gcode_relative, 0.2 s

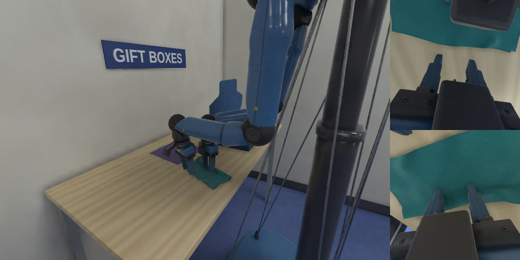R 347 75 26, 1 1 -100, 93 -38 0, 44. L 388 177 54, -7 -16 -98, -93 37 0, 45. Base. Camera -65 743 471, 56 -77 -31, -82 -57 -4

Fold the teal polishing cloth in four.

T1 G91 G1 X0.0 Y0.9 Z-6.9
